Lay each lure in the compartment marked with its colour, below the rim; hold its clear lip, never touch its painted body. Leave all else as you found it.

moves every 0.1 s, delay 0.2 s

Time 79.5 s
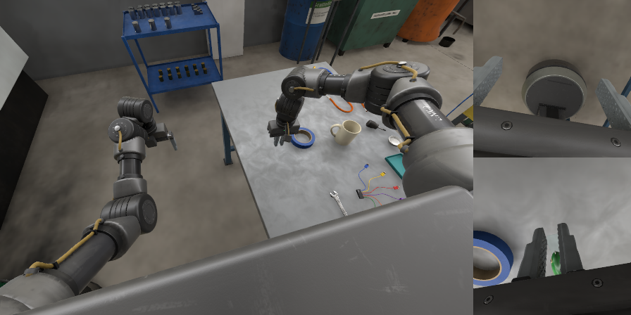C556 R544662376500600500402500483015e589568345 L424653360500600500596500526110e433618286

R502500499 L502500500 B495500459
R503500499 L503499500 B493500446
R504500499 B492500436
L502498500 B492501428
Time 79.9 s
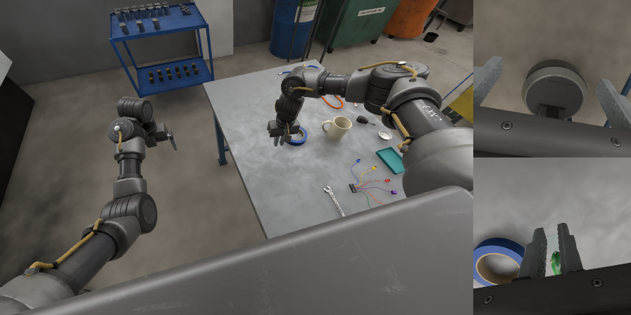C556 R544662376501600500401501483015e592568342 L424653360500600500596500526110e435618287

B491501422
L501500500 B491501421
B491501423
B491501425
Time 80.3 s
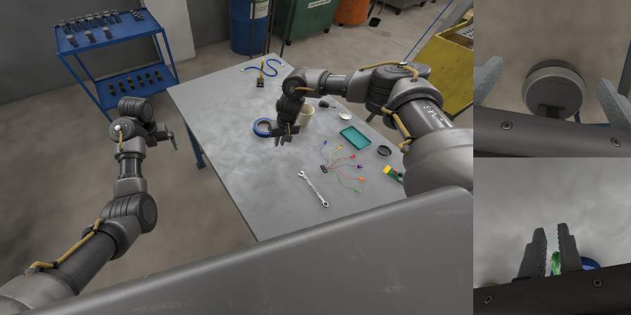C556 R544662376500600500401500483015e593568342 L424653360500600500597500526110e435618288

B492501432
B493500440
L498500500 B494500451
R498500500 B496500464
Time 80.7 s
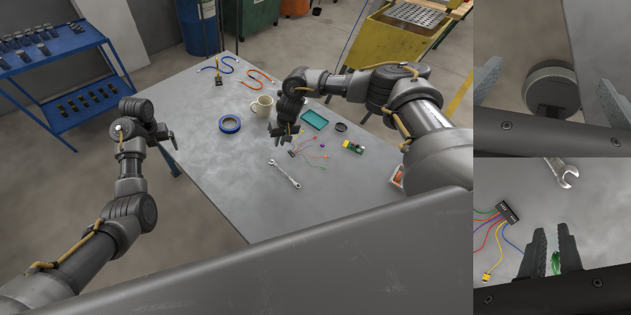C556 R544662376500600500401500483015e592568343 L424653360500600500596500526110e434618288

L497500499 B497500477
hold
R497500501 L498501499
hold
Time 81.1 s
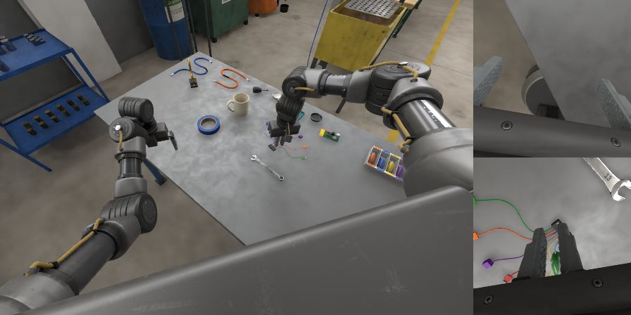C556 R544662376500600500401500483015e589568345 L423653360500600500596500526110e433618287

hold
hold
hold
R510498498499496500500
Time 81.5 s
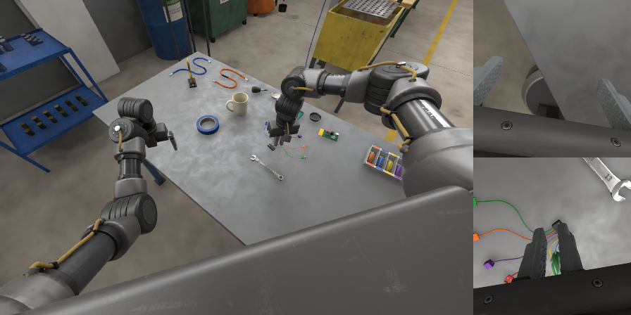C556 R544662376500600500402500483015e589568345 L424653360500600500596500526110e433618286

R521496496498490500500
R537496494497483500500
R547497491497479499500
R555499490497476498500
